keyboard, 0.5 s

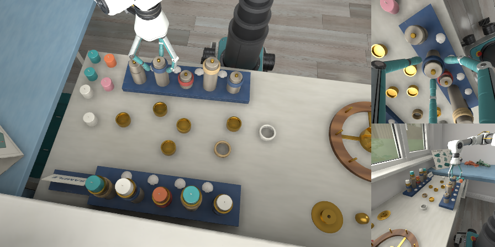R -96 660 470, 0 100 0, 92 0 39, 56, tips 0 -35 199, 29 17 199, -30 17 199. Base. Camera 779, -2 92 38, 100 3 0

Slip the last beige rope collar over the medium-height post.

> d12 r58 s15 z9 thumb 0 -1 0 middle 0 1 1
